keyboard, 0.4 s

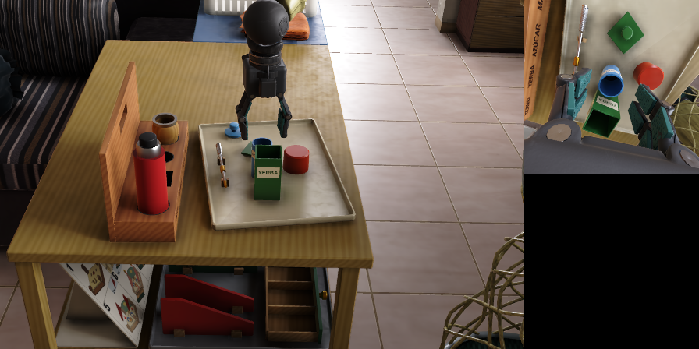R 22 710 1233, 0 100 0, 99 0 16, 69. Camera 838, 2 56 83, 100 -3 0

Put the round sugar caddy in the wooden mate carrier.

> f13 s1
